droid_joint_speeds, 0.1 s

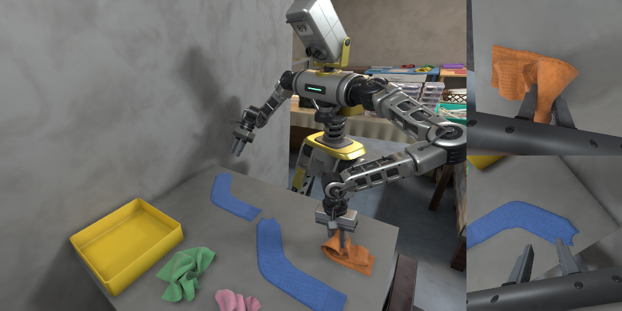R joints 18 36 -33 131 21 -93 42, 423 -176 144, 57 5 -82, 9 -100 0, 36. L joints 57 70 -86 103 67 -75 62, 359 389 32, -7 15 -99, 40 -90 -17, 22. Torso joints 448. Base. Camera 850 722 637, -37 -81 -45, -89 46 -8

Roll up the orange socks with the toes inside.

[0.00, 0.00, 0.00, 0.00, 0.00, 0.01, 0.00, 0.67, -0.10, 0.33, 0.10, 0.06, 0.39, 0.51, -0.43, 0.78, 0.000, 0.000, 0.000, 0.00]
